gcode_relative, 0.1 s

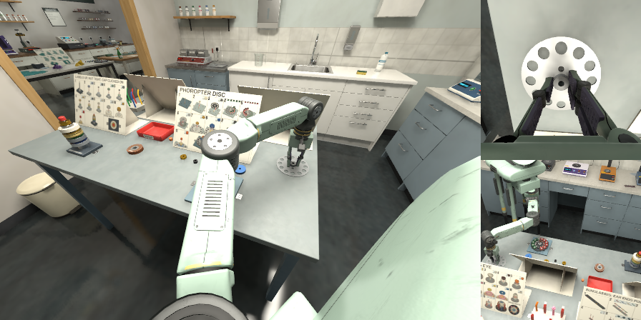R 541 -552 23, 0 0 -100, 74 67 0, 26. Base. Head -34 40. Camera 226 -48 492, 63 -43 -64, -56 -83 0

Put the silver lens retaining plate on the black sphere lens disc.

G91 G1 X0.6 Y0.8 Z7.7 A0.0 B0.0 C0.0 S1.2
